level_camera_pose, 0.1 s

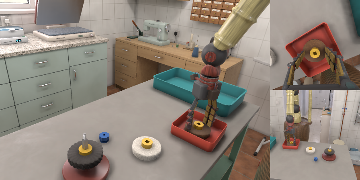R 282 453 670, 1 100 -1, 92 -1 39, 80. Camera 501, 3 43 90, 100 -6 0
R571613418501600499592499539080

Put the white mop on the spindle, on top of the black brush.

R571612418501600499592499539080
